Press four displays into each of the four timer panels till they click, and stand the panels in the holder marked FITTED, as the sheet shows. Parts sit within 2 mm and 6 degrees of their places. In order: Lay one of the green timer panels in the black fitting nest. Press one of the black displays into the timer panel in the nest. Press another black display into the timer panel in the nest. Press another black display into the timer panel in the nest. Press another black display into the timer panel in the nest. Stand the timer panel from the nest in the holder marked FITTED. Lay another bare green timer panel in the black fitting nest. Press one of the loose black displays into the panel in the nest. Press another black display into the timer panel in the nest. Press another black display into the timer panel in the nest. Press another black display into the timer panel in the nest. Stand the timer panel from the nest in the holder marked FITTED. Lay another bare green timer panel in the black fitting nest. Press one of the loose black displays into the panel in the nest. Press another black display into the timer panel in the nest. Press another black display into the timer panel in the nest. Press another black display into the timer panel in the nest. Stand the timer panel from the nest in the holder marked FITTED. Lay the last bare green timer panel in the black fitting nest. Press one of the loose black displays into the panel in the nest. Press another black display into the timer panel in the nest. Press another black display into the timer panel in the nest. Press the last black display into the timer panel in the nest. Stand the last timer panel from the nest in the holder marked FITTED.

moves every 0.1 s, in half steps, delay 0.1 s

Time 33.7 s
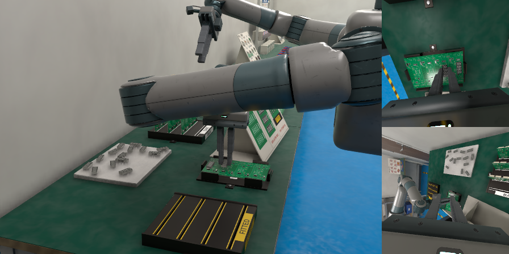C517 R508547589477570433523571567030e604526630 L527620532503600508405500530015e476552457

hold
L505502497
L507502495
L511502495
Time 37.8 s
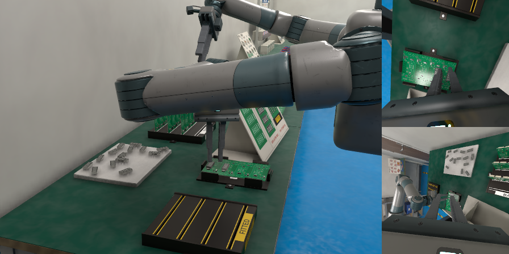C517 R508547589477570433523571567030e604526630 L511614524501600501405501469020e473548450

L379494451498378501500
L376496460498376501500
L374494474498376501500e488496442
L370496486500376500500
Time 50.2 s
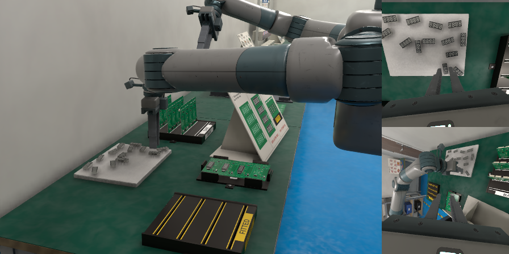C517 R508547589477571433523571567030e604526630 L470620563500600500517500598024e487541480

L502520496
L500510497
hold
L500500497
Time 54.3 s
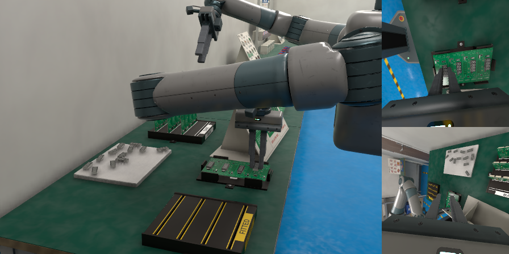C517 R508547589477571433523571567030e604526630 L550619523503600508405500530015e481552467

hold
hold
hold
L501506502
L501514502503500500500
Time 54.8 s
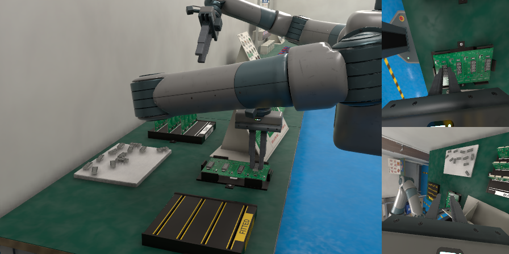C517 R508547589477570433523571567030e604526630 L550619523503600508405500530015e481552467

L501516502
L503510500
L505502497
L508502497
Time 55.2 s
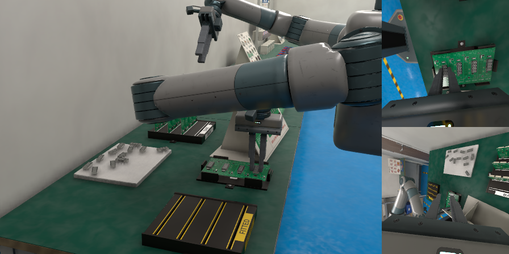C517 R508547589477571433523571567030e604526630 L550621524503600509405500530015e481553467

L509502496
L511502495
L507502493
L502500489
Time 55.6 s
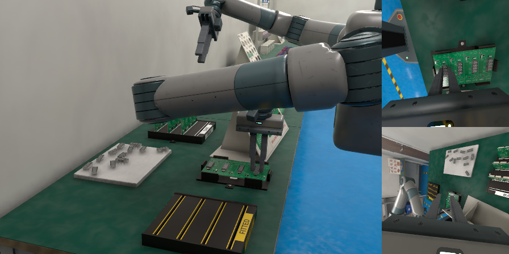C517 R508547589477570433523571567030e604526630 L550622524502600510405499530015e481553467

L499502488
L498502487
L497504490496500498500
L501506494491500501500
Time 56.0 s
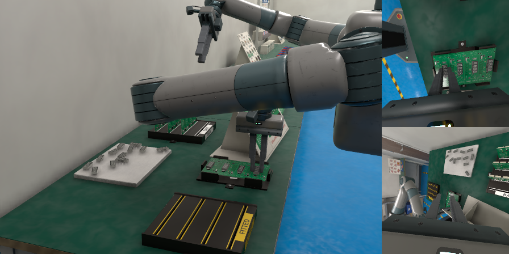C517 R508547589477570433523571567030e604526630 L550622523503599511405499530015e480554466

L499508496485500503500
L500506497483502504500
L500504497488502504500
hold
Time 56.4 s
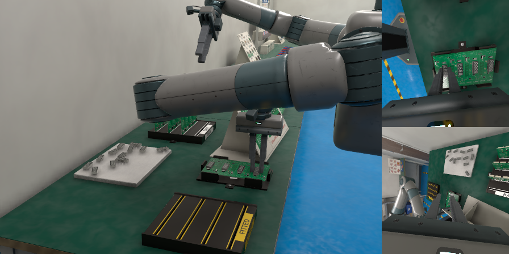C517 R508547589477570433523571567030e604526630 L550622523501600503405500531015e482553470

hold
L500504497498500501500
hold
hold
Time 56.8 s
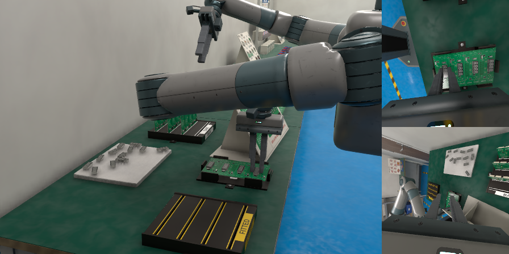C517 R508547589477571433523571567030e604526630 L550622523501600502405500531015e483552471

hold
L500506497
L502508496500502500500
L502512496
hold
L502512496
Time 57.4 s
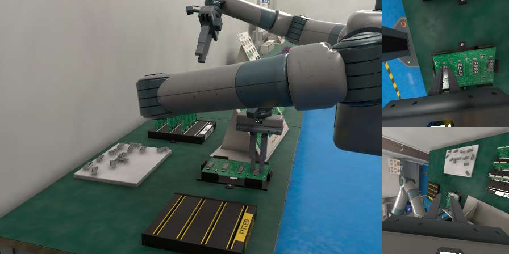C517 R508547589477571433523571567030e604526630 L550623523500600501405500532015e483552471

hold
L502506496
L502500496
hold
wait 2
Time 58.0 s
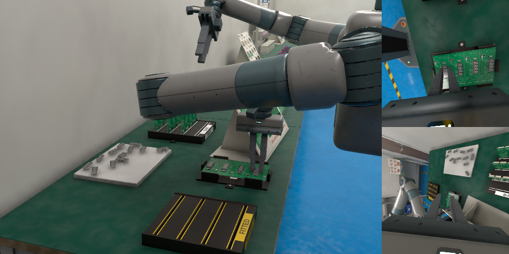C517 R508547589477570433523571567030e604526630 L550623523500600501405500532015e483552471

L502500496500500500510
L502500496500500500505
hold
hold
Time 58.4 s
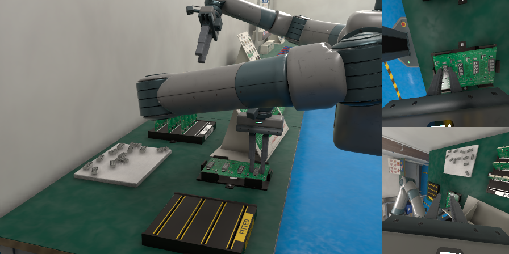C517 R508547589477570433523571567030e604526630 L550623523500600501405500532020e483553471

L500496497
L500488497
L499480498500504500500
L494476502500524500500
L486476505500548500500
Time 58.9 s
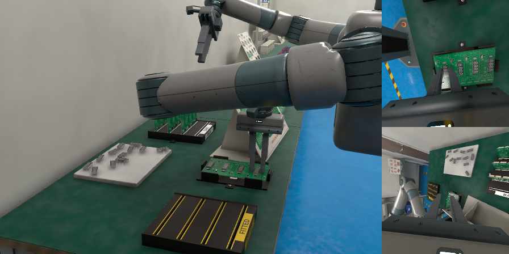C517 R508547589477570433523571567030e604526630 L550621523500600501406500533020e483551471

L475478510500576500500
L466480514500598500500
L460484516500610500500
L456488517498616501500
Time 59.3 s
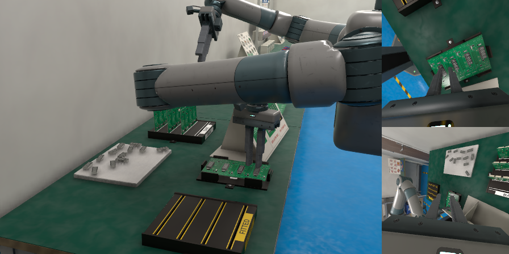C517 R508547589477570433523571567030e604526630 L546618525501600501429500570020e481544470

L454490518501618502500
L454492518501618502500
L458494517501606502500
L466494514500590500500
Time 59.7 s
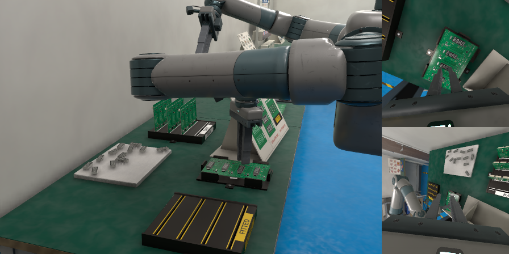C517 R508547589477570433523571567030e604526630 L538616529500600501488500599020e479539468

L475496510500568500500
L480496507500550500500e499486498
L488496504501532502500e501488502
L493496500501518502500e501492502
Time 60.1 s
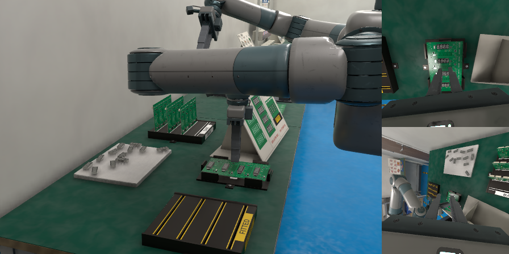C517 R508547589477570433523571567030e604526630 L534616531501600500526500596020e478536467

hold
L499500498500504500500
hold
L500498497
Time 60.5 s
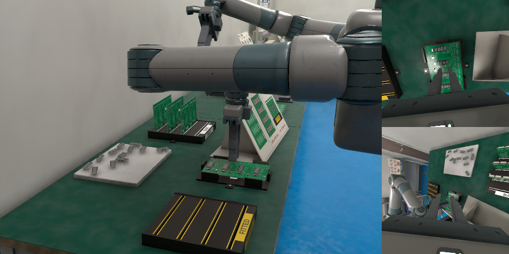C517 R508547589477570433523571567030e604526630 L533616531500600500532500595020e478536467

hold
hold
L500502497500500500540
L500508497500500500540
L502512499500500500540
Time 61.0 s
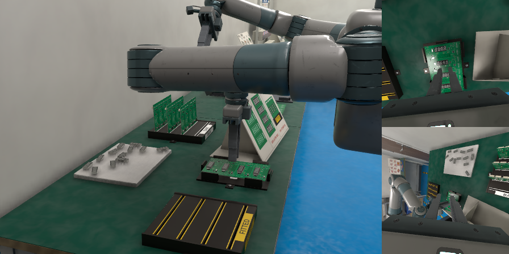C517 R508547589477570433523571567030e604526630 L533616531500600500532500595034e478536467

L503514498501500502540
L503512498501500502540
L502514496500500500539
L500520497500500500500
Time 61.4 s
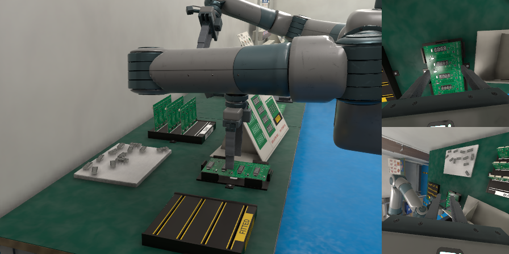C517 R508547589477570433523571567030e604526630 L533619531500600500532500595127e479538468

L500530497
L500534497
L502534499
L502526499
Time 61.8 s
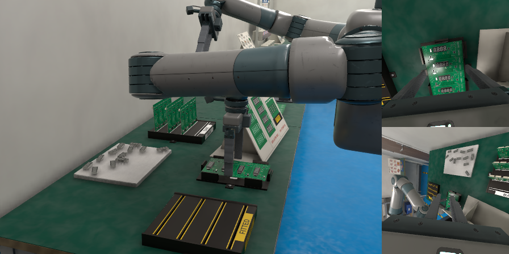C517 R508547589477571433523571567030e604526630 L533623531500600500532500595127e479542467

L502518499
L500510497
hold
hold
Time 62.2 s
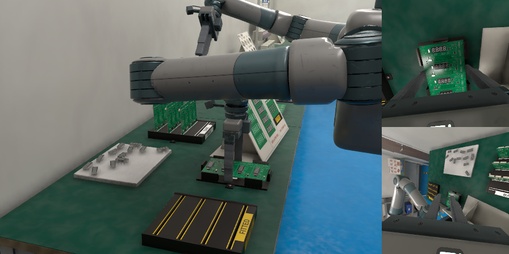C517 R508547589477570433523571567030e604526630 L533627531500600500532500595127e479543468

hold
L500498497500500500472
hold
hold
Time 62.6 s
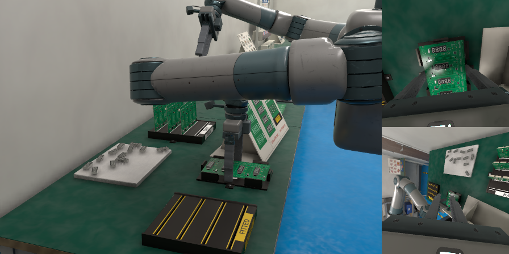C517 R508547589477570433523571567030e604526630 L533627531500600500532500595121e479543468

hold
L500496497
L500486497
L500472497
L493448500504500499500
R503500493 L477424506510500497500
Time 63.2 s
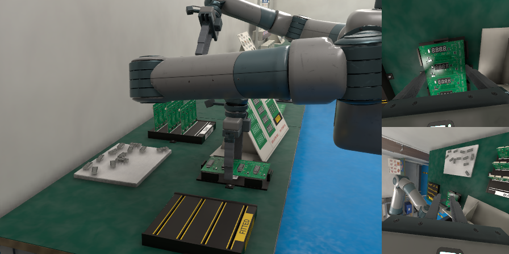C517 R508547589477570433523571567030e604526630 L533623531500600500532500595121e479541467

R504518478 L448402520526500492500
R504544458 L420392532541500486500
R504580429 L389400544555500481500
R499608408 L369416551561500479500
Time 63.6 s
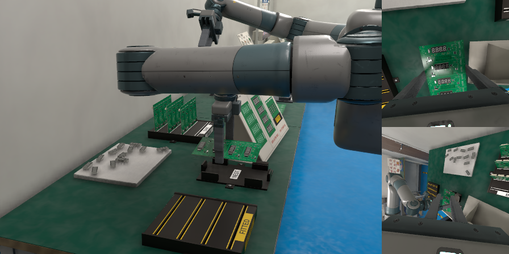C517 R508556582477571433523571567030e606529630 L519605537508597524531475592121e472535451

R483626399e487554495 L356446555563500478500
R465628402 L351472556562500481500e486566363
R453616416 L361494549556498482500
R451598427501500502500 L378506539548498485500
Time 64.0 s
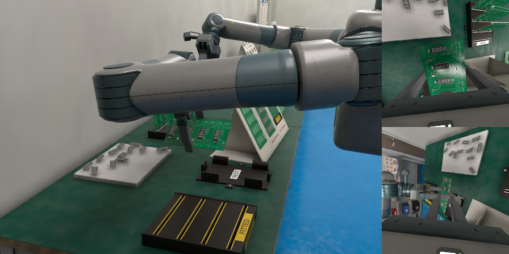C517 R504575568478571433523571567030e602538629 L498601545519584551527446580121e468544428

R462574443 L408512529539498490500
R474552457 L435512522529498492500
R488532472 L462508512518498497500
R494516485 L481504508510498497500
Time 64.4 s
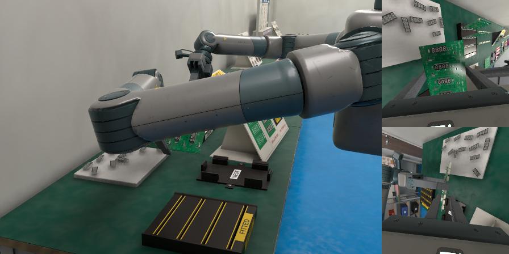C517 R498585560477571433522570567030e596543626 L485602549523572566523431568121e470553420

R499506491 L492502503
hold
hold
hold
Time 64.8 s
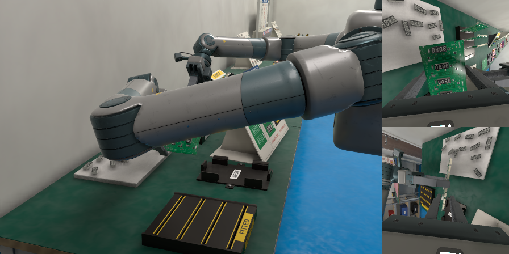C517 R498586559477571433522571567030e596543626 L484603550522571567522429567121e470555420

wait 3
R502498499 L503496500
hold
hold
L502498499
R502498499
hold
hold
R500512486
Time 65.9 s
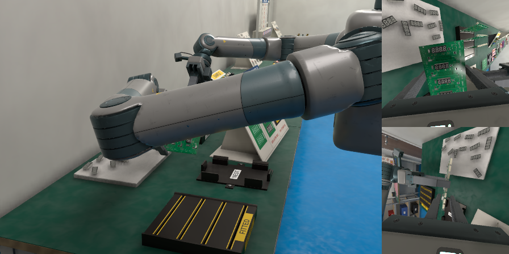C517 R498586559477571433522571567030e596543626 L484603550522571567522429567121e470555420

R496524473499500498500
R493534463
R492534464
R494526470
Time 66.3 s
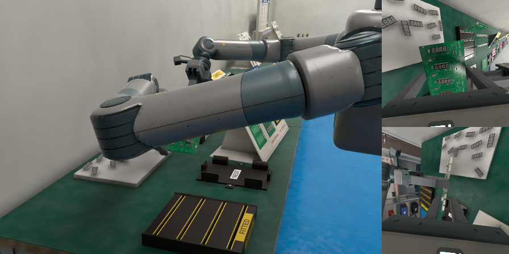C517 R497590556478571433523571567030e594546625 L484603550522571567522429567121e470555420

R497518478
R500510486
hold
hold
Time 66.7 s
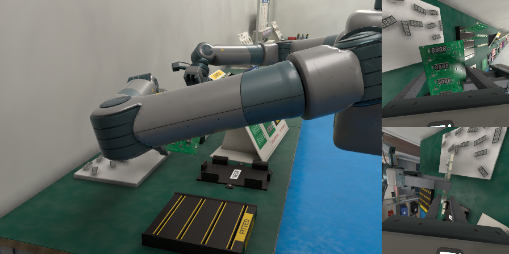C517 R496594552478571433523571567030e592548624 L484603550523571567522429567121e470555420

hold
R502498499500500500470
hold
hold
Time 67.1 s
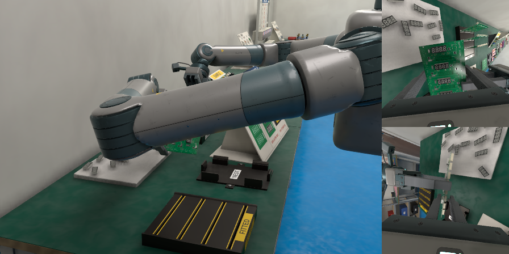C517 R496594552478571433523571567008e592548624 L484603550522571567522429567121e470555420

hold
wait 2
L502498499500500500510
hold
hold
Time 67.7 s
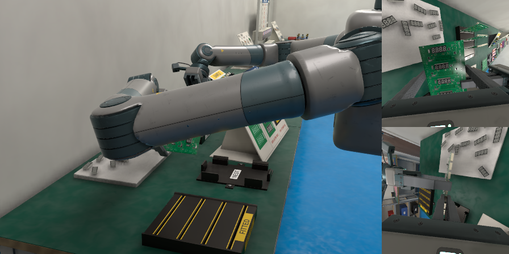C517 R496594552478571433523571567008e592548624 L484603551522571567522429567128e470555420

R500496497
L500490490
L497476478
L487460453
L476444424
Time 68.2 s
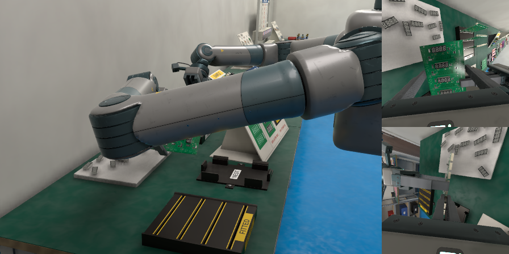C517 R496594552478571433523571567008e592548624 L483600548522571567522429567128e470553417

R507496483504494499500 L465442392
R517496458509482499500 L456446365e510470375
R532494421518464497500 L449458345e520472361
R547492386527446496500 L445470336e531478356
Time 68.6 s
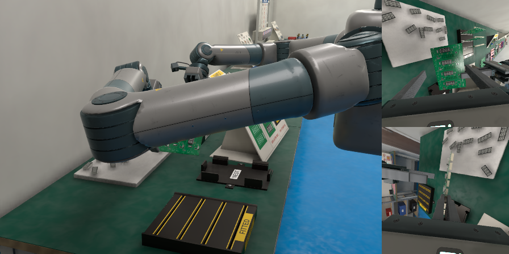C517 R499594545487575435515566573008e588546623 L475591524522571567522429567128e471548398

R557490359533434499500 L449478345500502500500e535484370
R562486349537426501500 L458484364e536488391
R562488346538424505500 L467488394
R562486349537424511500 L476492424
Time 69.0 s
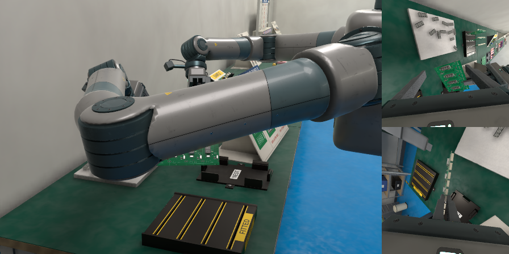C517 R509592520510587452481549585008e567539612 L467588503522571567523429567128e477545377

R559486348535424515500 L485494452
R558486349534426517500 L494496475
R555484349531426520500
R554484347529426524500e385436334
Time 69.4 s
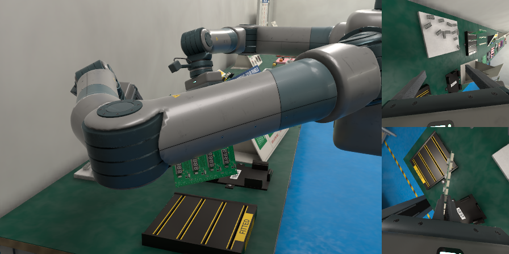C517 R518590494516596477442528576008e545529590 L466588498523571567523429567128e479545373

R551484347524424527500
R550486345522424531500
R547492354516430530500
R539504372512438528500
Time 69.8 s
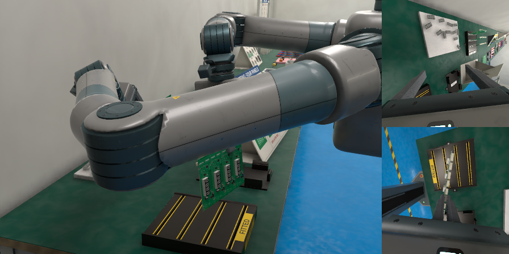C517 R524588472508599493414510550008e529519560 L466588498523571567523429567128e479545373

R530516400508454521500
R522526433
R513526464
R508522484
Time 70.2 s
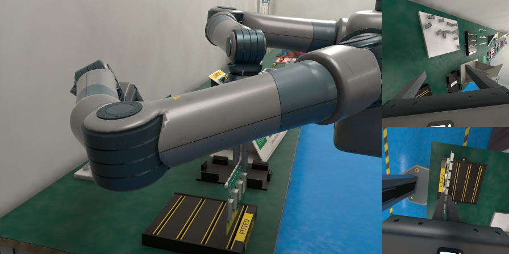C517 R528592458499600498405500532008e525518544 L466588498523571567523429567128e479545373

R505512494
hold
hold
R503500500
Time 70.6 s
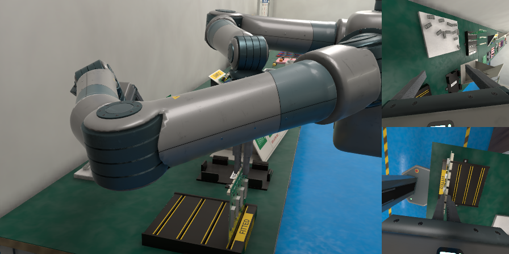C517 R529594457499600498405500532008e525519543 L466588498523571567523429567128e479545373

hold
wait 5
R504498502 L502498503
hold
hold
